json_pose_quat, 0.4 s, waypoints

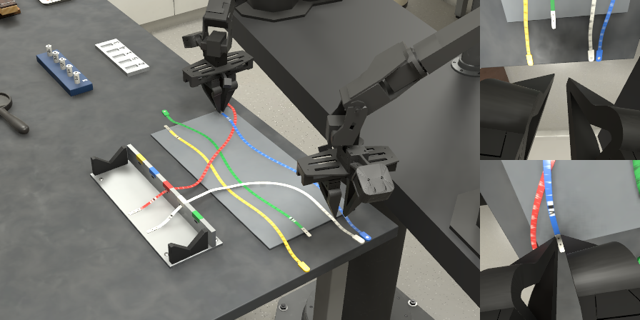R 346 -117 17, 0 0 -100, 98 19 0, 6. L 332 366 97, 2 1 -100, -99 13 -2, 16. Camera 842 1137 859, -32 -74 -59, -92 39 1
{"right": {"position": [0.346, -0.117, 0.017], "rotation": [0.002, -0.637, -0.771, -0.002], "gripper": 0.006}, "left": {"position": [0.332, 0.366, 0.097], "rotation": [0.010, -0.660, 0.751, -0.002], "gripper": 0.016}}

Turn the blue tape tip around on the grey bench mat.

{"right": {"rotation": [0.002, -0.638, -0.770, -0.002], "gripper": 0.004}, "left": {"position": [0.319, 0.379, 0.098], "rotation": [0.006, -0.687, 0.727, -0.006]}}
